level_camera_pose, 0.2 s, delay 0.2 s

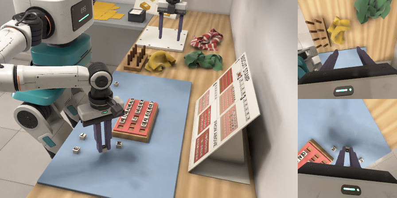R -113 615 648, 1 100 0, -86 0 -50, 17. L 124 461 1261, 0 100 0, 98 0 -21, 77. Base. Camera 664, 3 55 84, 100 -5 0
R472654412501600500414500450017 L531615565500600500598500479077 B500500500

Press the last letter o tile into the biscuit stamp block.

R479643417500600499406500466000
